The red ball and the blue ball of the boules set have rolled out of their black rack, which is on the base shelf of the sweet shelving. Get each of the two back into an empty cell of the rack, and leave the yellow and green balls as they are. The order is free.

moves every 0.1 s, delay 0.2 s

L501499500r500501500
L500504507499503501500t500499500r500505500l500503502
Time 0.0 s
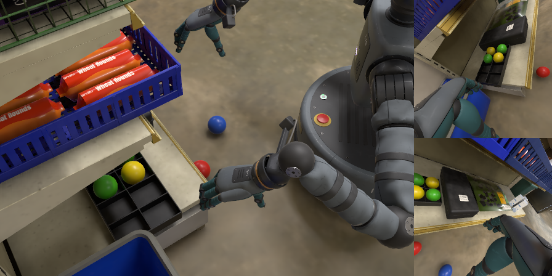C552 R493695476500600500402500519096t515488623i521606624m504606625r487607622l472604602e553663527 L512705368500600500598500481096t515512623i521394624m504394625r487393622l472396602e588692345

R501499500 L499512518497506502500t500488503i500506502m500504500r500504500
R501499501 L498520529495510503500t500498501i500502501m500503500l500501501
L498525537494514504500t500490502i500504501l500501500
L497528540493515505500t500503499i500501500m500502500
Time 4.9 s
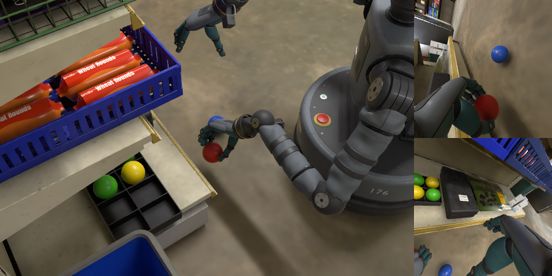C552 R493695476500600500402500519096t515488623i521606624m504606625r487607622l472604602e553662526 L504760442460587472552497415055t515486624i522417625m504417625r487423622l472422609e569724379

L483462472503485501500
L476468468503485501500
L472472466502485501500
L469477465502485501500
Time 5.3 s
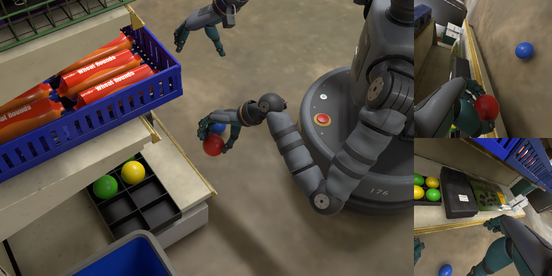C552 R493695476500600500402500519096t515488623i521606624m504606625r487607622l472604602e553662526 L502742433465588468571502429055t515486624i522417625m504417625r487423622l472422609e566721377

L467481464503485502500
L467484464503485502500
L466486463503486502500
L466488463503486502500
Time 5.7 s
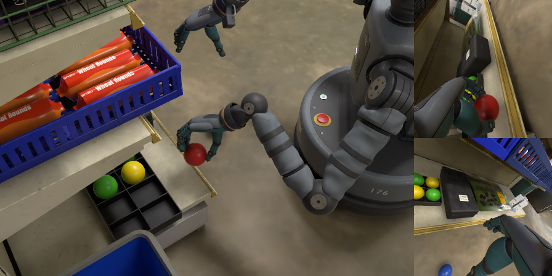C552 R493695476500600500402500519096t515488623i521606624m504606625r487607622l472604602e553662526 L489732418472589465585506447055t515486624i522417625m504417625r487423622l472422609e561717375

L465490463503485502500
L465493463503485502500
L465495463503485502500
L466498463503486502500
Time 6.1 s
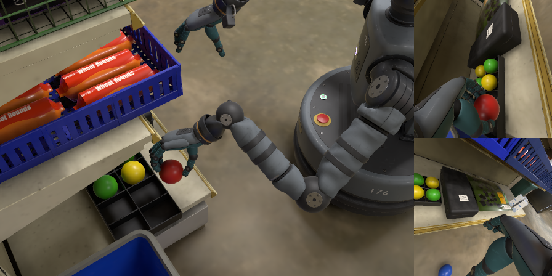C552 R493695476500600500402500519096t515488623i521606624m504606625r487607622l472604602e553662526 L474727401478591464594510468055t515486624i522417625m504417625r487423622l472422609e556712375

L466501463502486502500
L470504465502487502500
L474505470502488502500
L480506476501491502500
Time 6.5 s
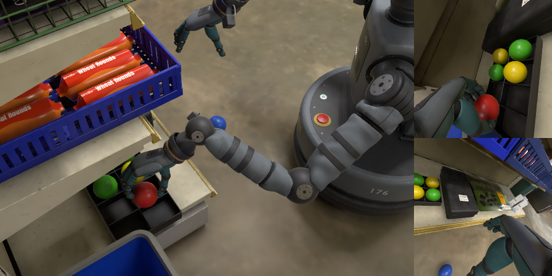C552 R493695476500600500402500519096t515488623i521606624m504606625r487607622l472604602e553662526 L459727384485592464599512491055t515486624i522417625m504417625r487423622l472422609e549707378

L486505483500494501500
L492502490500496501500
hold
hold
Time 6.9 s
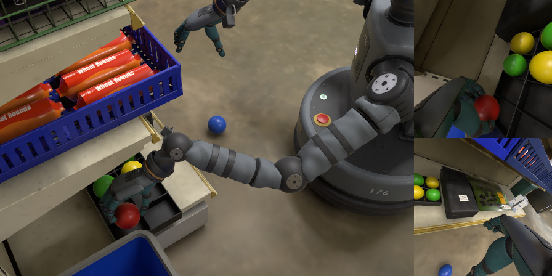C552 R493695476500600500402500519096t515488623i521606624m504606625r487607622l472604602e553662527 L450730373490593465599513505055t515486624i522417625m504417625r487423622l472422609e543702382

L501499501
hold
hold
hold
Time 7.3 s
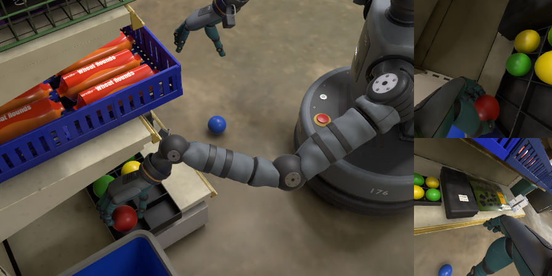C552 R493695476500600500402500519096t515488623i521606624m504606625r487607622l472604602e553662527 L449730372489593465599514507055t515486624i522417625m504417625r487423622l472422609e543702382

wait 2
L503508500
L505518499
L504520499
L502515500
L501510500
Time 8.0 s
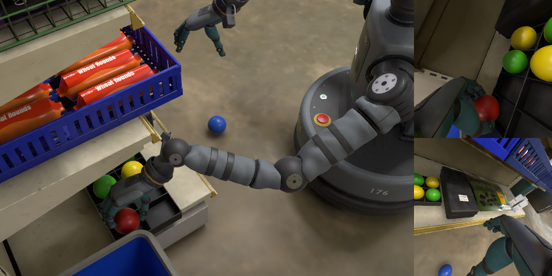C552 R493695476500600500402500519096t515488623i521606624m504606625r487607622l472604602e553662527 L450734372490593465599514507055t515486624i522417625m504417625r487423622l472422609e544704382

L500506500
L500502501
hold
hold
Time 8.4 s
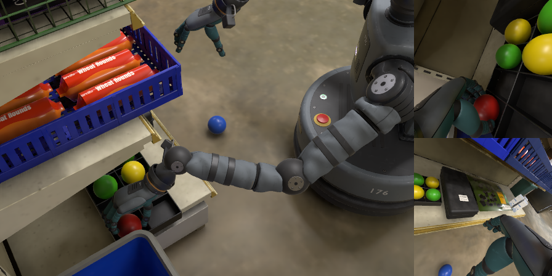C552 R493695476500600500402500519096t515488623i521606624m504606625r487607622l472604602e553662527 L450740371489593465599514507055t515486624i522417625m504417625r487423622l472422609e545705382

Lt501478496i498511499m501511498
Lt500493500i499504500m500504500
L500496500t500501500i500499500m500499500r500499500l500499500
L501493501t500501500i501499500m500499500r500498500l500498500
L504487504t500501500i501498500m500498500r500497500l500497500
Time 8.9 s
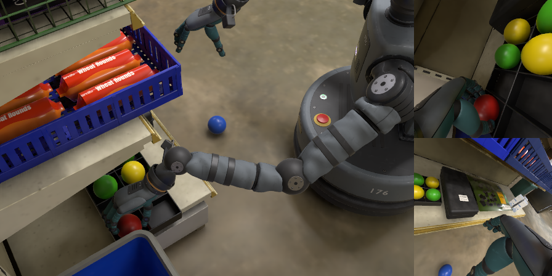C552 R493695476500600500402500519096t515488623i521606624m504606625r487607622l472604602e553662527 L450740372489593465599514507056t516487624i521417625m504416626r487423622l472422609e545706382

L508483508t500503500i500497500m500497500r500495500l500495500
L516483518501501500500t500509500i500492500m500492500r500488500l501491500
L523486528502502499500t500514500i499487500m500487500r500484500l500488498
L528491535503502498500t500516500i500484500m500484500r500485500l500487496
